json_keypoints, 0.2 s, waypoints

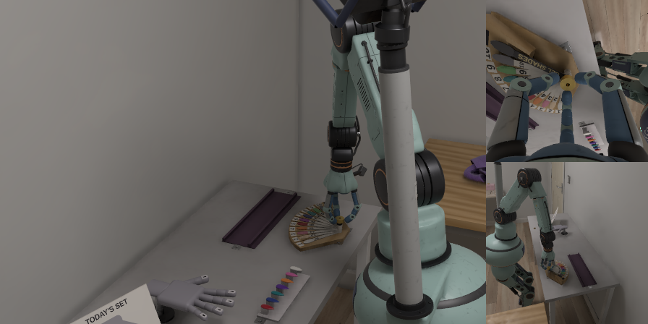R 233 -294 840, 0 1 -100, -61 79 1, 29, tips 0 -23 146, 19 12 147, -20 11 146. Base. Camera -337 1314 1753, 44 -80 -40, -88 -47 -3
{"arm": {"points": [233.1, -294.7, 960.4, 247.6, -313.0, 840.2, 217.5, -274.1, 840.7], "thumb": [0.0, -22.6, 146.3], "index": [19.4, 11.5, 146.7], "middle": [-19.5, 11.1, 146.2]}, "base": [0.0, 0.0, 0.000]}

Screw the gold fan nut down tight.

{"arm": {"points": [233.1, -294.5, 960.4, 249.9, -311.6, 840.2, 215.1, -275.2, 840.7], "thumb": [0.0, -23.6, 146.3], "index": [19.9, 11.6, 146.7], "middle": [-19.9, 11.2, 146.2]}}
